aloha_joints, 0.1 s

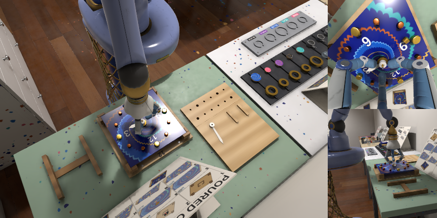R joints 32 32 8 122 -9 27 -40, 407 -167 68, 0 0 -100, 92 38 0, 28, tips 0 -22 133, 18 11 133, -19 11 132. Torso joints 587. Base. Camera 721 -294 715, -41 29 -86, 55 83 1
[0.565, 0.561, 0.134, 2.123, -0.155, 0.470, -0.703, 0.19, 0.000, -0.022, 0.133, 0.018, 0.011, 0.133, -0.019, 0.011, 0.132, 0.587, 0.000, 0.000, 0.000]

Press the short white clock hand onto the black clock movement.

[0.554, 0.594, 0.123, 2.122, -0.160, 0.435, -0.688, 0.19, 0.000, -0.022, 0.133, 0.019, 0.010, 0.133, -0.019, 0.011, 0.132, 0.587, 0.000, 0.000, 0.000]
